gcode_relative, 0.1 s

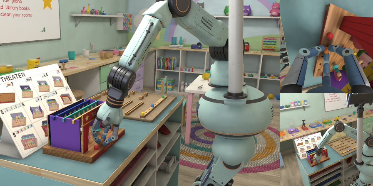R 354 496 43, 31 0 -95, 92 -25 30, 12, tips 0 -14 147, 12 6 146, -12 7 147. Base. Camera -120 1361 476, 35 -90 -25, -93 -36 2

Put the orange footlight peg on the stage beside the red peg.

G91 G1 X0.0 Y0.0 Z0.0 A0.0 B0.0 C0.0 S12.3
M100 (thumb) 0.0 -2.0 0.5
M100 (index) 2.6 1.0 0.6
M100 (middle) -2.6 1.5 0.6
